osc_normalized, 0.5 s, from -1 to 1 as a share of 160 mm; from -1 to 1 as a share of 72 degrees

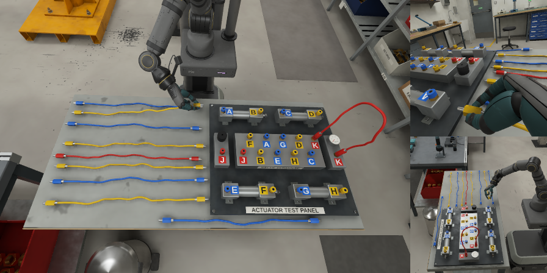R 481 -15 889, -8 79 -61, 99 3 -10, 2, tips 13 29 104, 13 51 105, 6 37 53. Base. Camera 907 -13 1482, -44 5 -89, 0 100 5

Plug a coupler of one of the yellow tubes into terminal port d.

[-0.098, 0.264, 0.209, -0.148, -0.050, 0.204, 1.00, 0.002, 0.008, -0.003, 0.004, -0.008, -0.005, 0.000, 0.000, 0.000, 0.000, 0.000, 0.000]
